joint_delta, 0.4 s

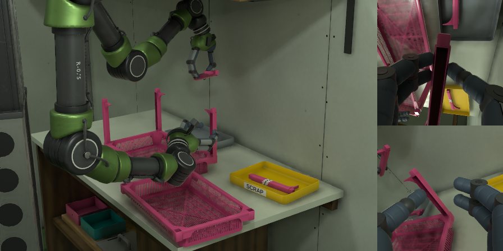R joints -31 -12 84 124 -58 -12, 436 116 192, 75 66 -2, 58 -67 -46, 32, tips 0 -25 145, 12 24 146, -12 24 147. L joints 37 27 94 19 -99 165, 513 497 272, -18 -22 -96, 96 18 -22, 13, tips 0 15 146, 12 -15 147, -12 -15 146. Torso joints 732. Base. Camera 28 -1508 758, 20 93 -31, 98 -22 -2

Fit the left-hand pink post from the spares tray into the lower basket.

R513508477455398404499i500500500m500500500 L500500500500500500487t500490496i500511496m500508498 B500500500
